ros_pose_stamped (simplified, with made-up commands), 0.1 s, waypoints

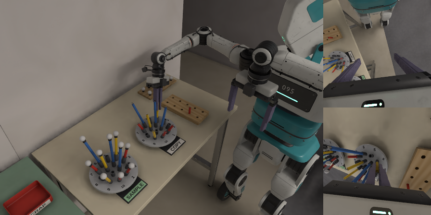R 396 -503 108, 30 30 -90, -93 -10 -34, 11. L 372 -29 356, 0 0 -100, 0 100 0, 128. Base. Camera 1049 285 988, -50 -57 -65, -75 66 0
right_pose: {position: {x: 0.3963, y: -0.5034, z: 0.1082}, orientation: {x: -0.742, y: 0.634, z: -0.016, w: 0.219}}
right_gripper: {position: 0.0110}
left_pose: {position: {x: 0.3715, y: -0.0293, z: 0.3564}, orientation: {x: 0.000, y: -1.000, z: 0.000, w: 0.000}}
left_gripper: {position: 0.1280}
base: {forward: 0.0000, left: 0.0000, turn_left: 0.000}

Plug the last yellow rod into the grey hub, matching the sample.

right_pose: {position: {x: 0.3979, y: -0.5016, z: 0.1030}, orientation: {x: -0.742, y: 0.633, z: -0.016, w: 0.220}}
right_gripper: {position: 0.0000}
left_pose: {position: {x: 0.3716, y: -0.0292, z: 0.3564}, orientation: {x: 0.000, y: -1.000, z: 0.000, w: 0.000}}
base: {forward: -0.0001, left: 0.0000, turn_left: 0.000}
